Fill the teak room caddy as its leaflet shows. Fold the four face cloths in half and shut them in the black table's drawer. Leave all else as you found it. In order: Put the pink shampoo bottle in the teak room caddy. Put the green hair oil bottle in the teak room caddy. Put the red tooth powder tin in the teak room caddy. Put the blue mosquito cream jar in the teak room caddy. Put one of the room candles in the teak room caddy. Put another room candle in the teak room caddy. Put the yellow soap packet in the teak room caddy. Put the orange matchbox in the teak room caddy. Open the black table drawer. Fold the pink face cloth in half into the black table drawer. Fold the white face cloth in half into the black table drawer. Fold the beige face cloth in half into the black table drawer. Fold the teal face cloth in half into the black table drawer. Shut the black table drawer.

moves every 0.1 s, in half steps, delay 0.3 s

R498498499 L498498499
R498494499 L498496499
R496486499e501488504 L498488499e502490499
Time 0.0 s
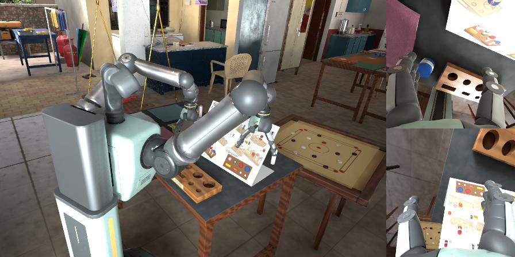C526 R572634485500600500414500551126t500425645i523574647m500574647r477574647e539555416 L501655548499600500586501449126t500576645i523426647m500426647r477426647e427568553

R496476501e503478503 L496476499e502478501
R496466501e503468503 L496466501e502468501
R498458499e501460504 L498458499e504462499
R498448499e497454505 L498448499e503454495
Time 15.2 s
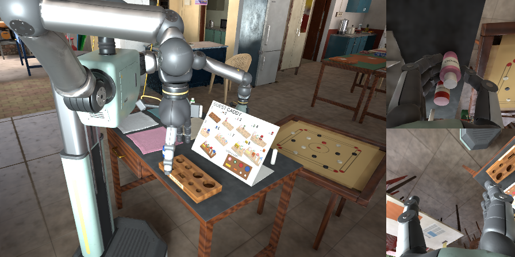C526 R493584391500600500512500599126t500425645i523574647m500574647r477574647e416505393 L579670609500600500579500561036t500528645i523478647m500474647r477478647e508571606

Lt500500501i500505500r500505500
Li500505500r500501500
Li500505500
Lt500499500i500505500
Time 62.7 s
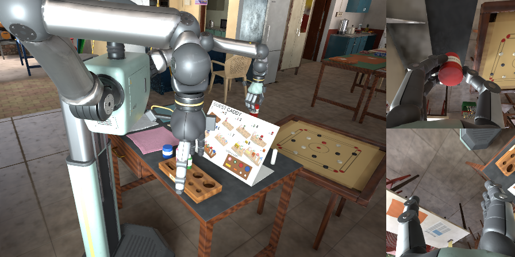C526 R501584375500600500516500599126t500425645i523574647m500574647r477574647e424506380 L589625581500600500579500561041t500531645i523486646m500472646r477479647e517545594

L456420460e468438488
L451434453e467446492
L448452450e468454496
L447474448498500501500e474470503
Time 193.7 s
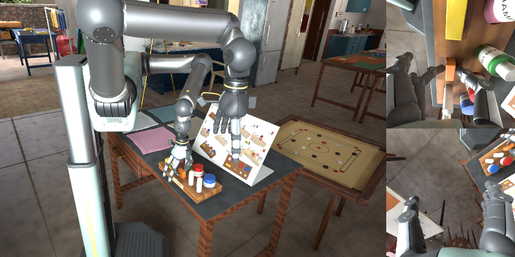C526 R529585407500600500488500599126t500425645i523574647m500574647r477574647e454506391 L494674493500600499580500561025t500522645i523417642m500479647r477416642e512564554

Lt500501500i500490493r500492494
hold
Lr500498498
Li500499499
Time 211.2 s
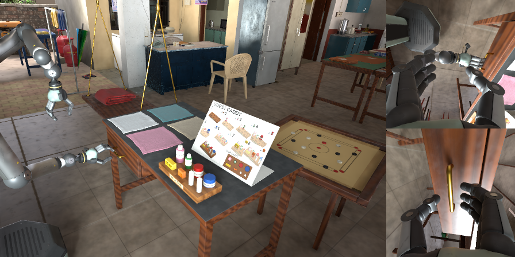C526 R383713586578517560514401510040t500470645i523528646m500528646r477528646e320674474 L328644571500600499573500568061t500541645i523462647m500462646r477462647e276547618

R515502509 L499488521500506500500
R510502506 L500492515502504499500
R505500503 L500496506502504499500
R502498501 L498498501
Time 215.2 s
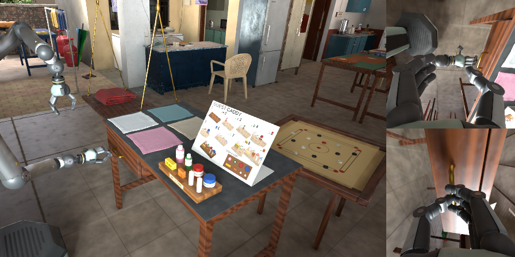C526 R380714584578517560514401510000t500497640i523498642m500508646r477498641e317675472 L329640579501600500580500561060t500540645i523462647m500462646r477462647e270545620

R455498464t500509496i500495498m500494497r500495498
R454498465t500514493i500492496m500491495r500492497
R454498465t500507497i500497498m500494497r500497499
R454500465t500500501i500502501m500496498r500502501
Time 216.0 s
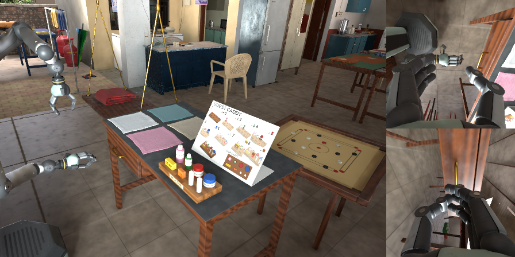C526 R360714569578517560514402510000t500495644i523499644m500508647r477500645e307676456 L329640579500600500580500561060t500540645i523462647m500462646r477462647e270545620

R469500477
R479500483
R489498490
Rm500496498
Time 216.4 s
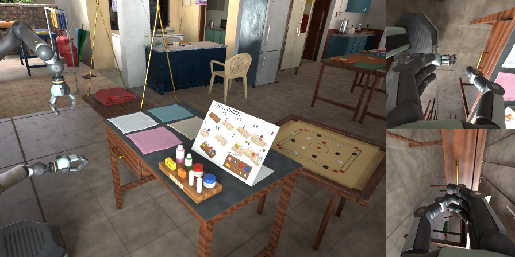C526 R351714562578517560514402510000t500493644i523502646m500508648r477502646e302676450 L329640579500600500580500561060t500540645i523462647m500462646r477462647e270545620

hold
hold
R512498507t500500499i500502501m500498499r500502501
R525498518t500492501i500510501m500505500r500510501
R536498528t500484501i500516501m500514500r500516501
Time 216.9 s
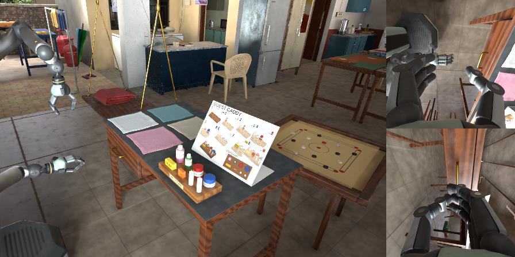C526 R348714560578517560514401511000t500493644i523502646m500507647r477502646e300676448 L329640579500600500580500561060t500540645i523462647m500462646r477462647e270545620

R544498534t500482501i500516500m500516499r500516500
R546496535i500515500m500513499r500515500
R547498537t500492500
R546498535m500503500e530502536
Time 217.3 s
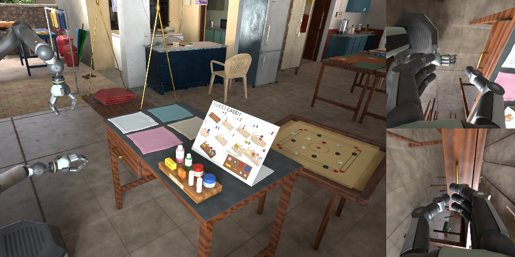C526 R354714565578517560513401510013t500484645i523513647m500515647r477513647e304676453 L329640579500600500580500561060t500540645i523462647m500462646r477462647e270545620

R548498535e532500537
R546498535
R546496535500500500500
R548498535
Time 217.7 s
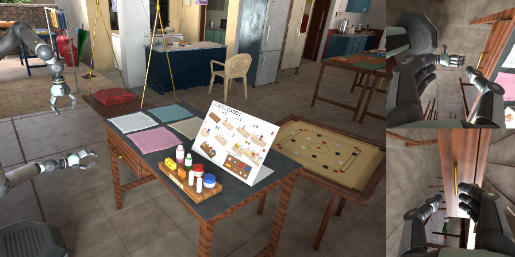C526 R364714572578517560513401510033t500474645i523524647m500525646r477524647e308677459 L329640579501600500580500561060t500540645i523462647m500462646r477462647e270545620

R548498535
R546498535
R546500533
R543500530
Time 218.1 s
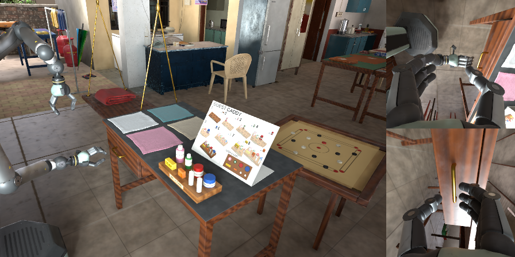C526 R374714580578517560513401510033t500473645i523525647m500525646r477525647e313676467 L329640579501600500580500561060t500540645i523462647m500462646r477462647e270545620

R538500527
R528500522
R521500515
hold
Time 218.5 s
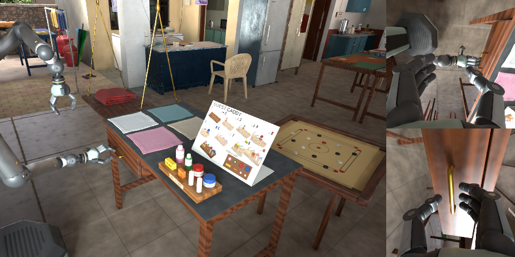C526 R386714589578517560513401510033t500473645i523525647m500525646r477525647e319674478 L329640579500600500580500561060t500540645i523462647m500462646r477462647e270545620

R502498501
hold
hold
Rt500502500i500498500m500499500r500498500
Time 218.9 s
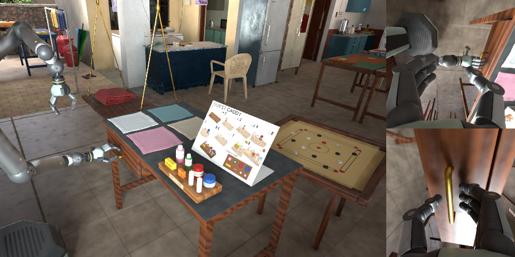C526 R389714592578517560513401510033t500473645i523525647m500525646r477525647e320673481 L329640579501600500580500561060t500540645i523462647m500462646r477462647e270545620

Rt500505500i500495500m500496500r500495500
Rr500495500
Rt500505500i500495500m500496500r500495500
Rt500505500i500495500m500496500r500495500
Rt500505500i500495500m500496500r500495500
Rt500505500i500495500m500496500r500495500
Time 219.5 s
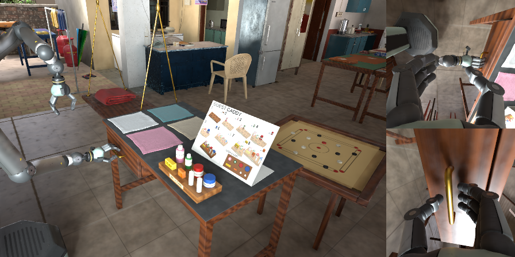C526 R389714592578517560513401510026t500477645i523521647m500521646r477521647e320673481 L329640579501600500580500561060t500540645i523462647m500462646r477462647e270545620

Rt500505500i500495500m500496500r500495500
Rt500505500i500495500m500496500r500495500
Rt500505500i500495500m500496500r500495500
Rt500505500i500495500m500496500r500495500
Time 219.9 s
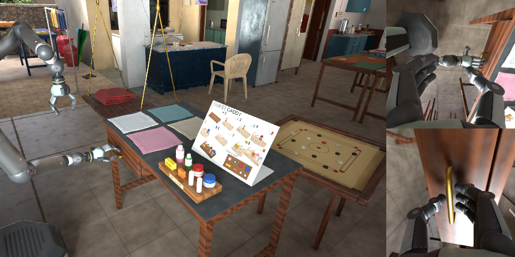C526 R389715592578517560513401510016t500483645i523515647m500517646r477515647e320673481 L329640579500600500580500561060t500540645i523462647m500462646r477462647e270545620

Rt500505500i500495500m500496500r500494500
Rt500505500i500495500m500496500r500494500
Rt500499500i500495500m500495500
Rt500499500i500497500m500495500
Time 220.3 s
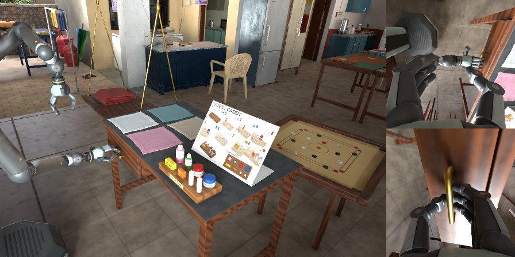C526 R389715592578517560513401510007t500488645i523509647m500512646r477509647e320673481 L329640579500600500580500561060t500540645i523462647m500462646r477462647e270545620

Rm500495500
Rt500506497i500497498m500499499r500497498
Rt500517492i500492496m500495497r500492496
Rt500525486i500487493m500490494r500487493
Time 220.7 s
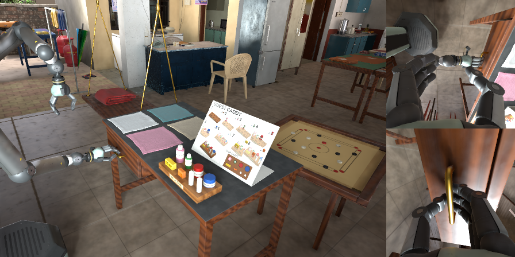C526 R389715592578517560513401510002t500488645i523505647m500508647r477505647e320673481 L329640579500600500580500561060t500540645i523462647m500462646r477462647e270545620

R497498497t500526484i500486493m500489494r500486493
R492494494
R487494491t500523486r500489494
R482494488
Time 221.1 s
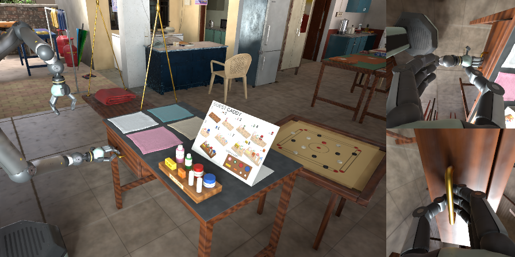C526 R390715592578517560513401510000t500492644i523503646m500505645r477502645e320673481 L329640579500600500580500561060t500540645i523462647m500462646r477462647e270545620

R479494485
R475494482
R472494478
R469494475
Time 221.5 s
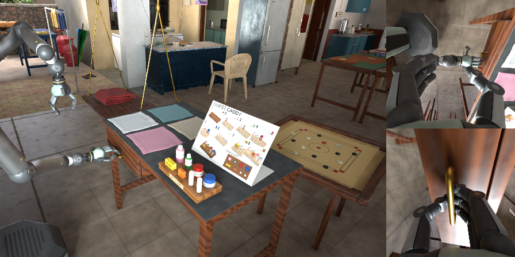C526 R389715591578517560513401510000t500494643i523502645m500504645r477501645e319673480 L329640580500600500580500561060t500540645i523462647m500462646r477462647e270545620

R464494472
R459494469
R454494467
R449494462
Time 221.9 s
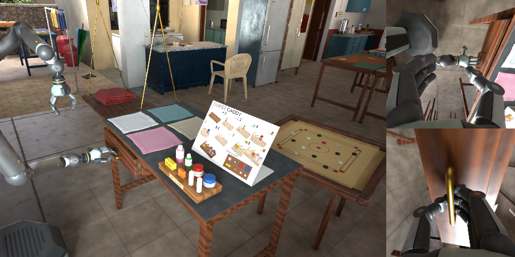C526 R385715588578517560514401511000t500494643i523502645m500504645r477501645e317675475 L329640580500600500580500561060t500540645i523462647m500462646r477462647e270545620

R446494458
R443494457
R443494457
R443494457
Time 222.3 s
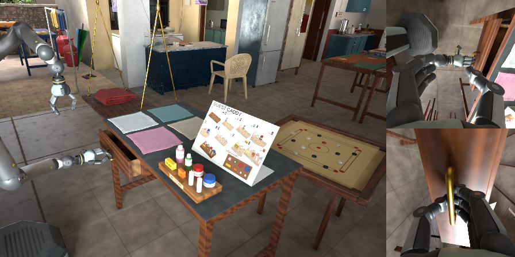C526 R378715583578517560514401511000t500494643i523502645m500504645r477501645e314676470 L329640579500600500580500561060t500540645i523462647m500462646r477462647e270545620

R443494457
R444494459
R444494459
R446494460
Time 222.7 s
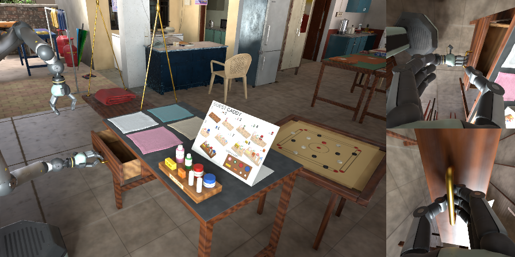C526 R368715575578517560514402511000t500494643i523502645m500504645r477501645e308677462 L329640579500600500580500561060t500540645i523462647m500462646r477462647e270545620

R451494463
R456494466
R459494471
R464494474
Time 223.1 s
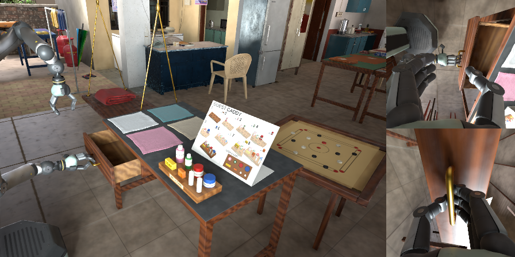C526 R358715567578517560514402511000t500494643i523502645m500504645r477501645e302676454 L329640579500600500580500561060t500540645i523462647m500462646r477462647e270545620

R470494479
R479494485
hold
R490494492
